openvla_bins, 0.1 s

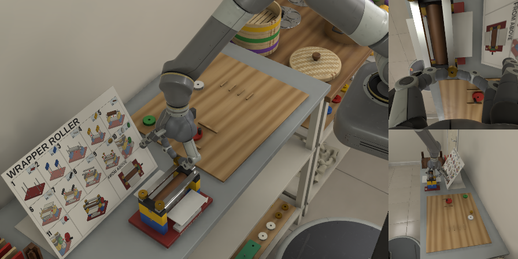R -49 86 1673, -2 78 63, -70 -46 55, 17, tips 0 -23 158, 30 114 166, 0 18 159, -30 113 165. Base. Camera 1397, -2 -70 -71

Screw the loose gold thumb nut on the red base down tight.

129 128 128 127 159 155 4 128 128 128 128 126 129 128 128 128 128 126 129 128 128 128
